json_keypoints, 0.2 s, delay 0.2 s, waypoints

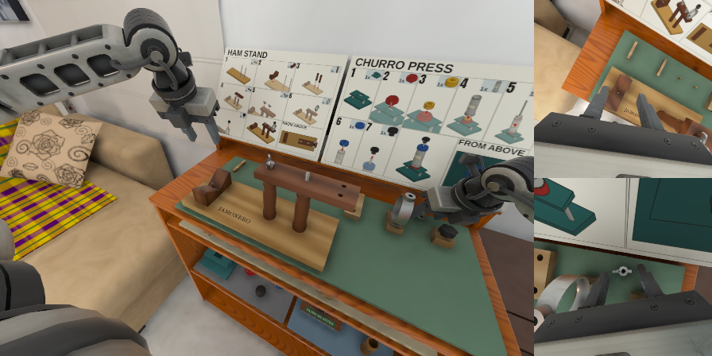R 593 -176 42, 41 15 -90, 35 -94 0, 50. L 432 357 210, 39 11 -91, 24 -97 -1, 50. Base. Camera 117 38 424, 70 34 -62, 44 -90 0
{"right": {"points": [543.5, -194.4, 149.9, 580.8, -143.3, 42.1, 604.9, -208.7, 42.0]}, "left": {"points": [385.1, 343.7, 319.8, 440.5, 322.6, 209.8, 423.8, 390.6, 210.6]}, "base": [0.0, 0.0, 0.000]}

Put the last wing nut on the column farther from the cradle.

{"right": {"points": [548.6, -192.7, 138.6, 586.7, -141.7, 31.0, 610.2, -207.3, 30.8]}, "left": {"points": [385.2, 343.6, 319.6, 440.6, 322.4, 209.6, 423.9, 390.5, 210.4]}, "base": [0.1, 0.0, -0.001]}
